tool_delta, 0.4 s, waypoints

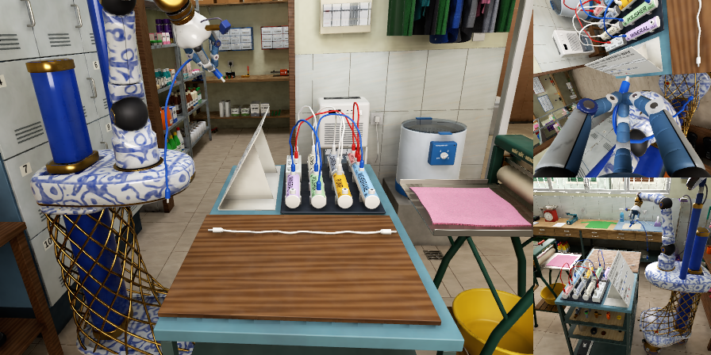R -144 70 964, 25 74 62, -71 58 -40, 0, tips 0 -8 148, 5 4 147, -8 7 148. Base. Camera 1345, -1 37 93, 100 4 0

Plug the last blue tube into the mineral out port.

R500500500500500500499t500508496i492495496m509492494 B500506500
